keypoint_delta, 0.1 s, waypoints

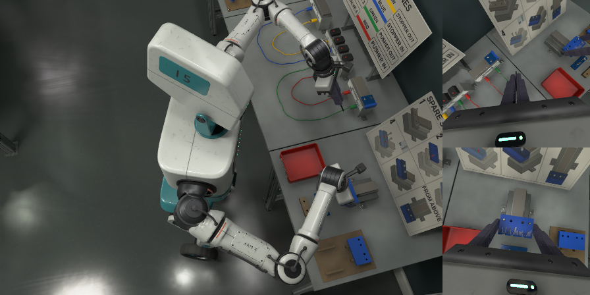R 413 1357 415, 41 90 11, 25 0 -97, 91. L 390 1231 717, 45 88 -17, -35 0 -94, 4. Base. Camera 1432, -2 92 40, 100 3 0

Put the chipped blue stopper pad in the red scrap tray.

R501499500500500490495500510 L501499500500501505496501496 B500500500
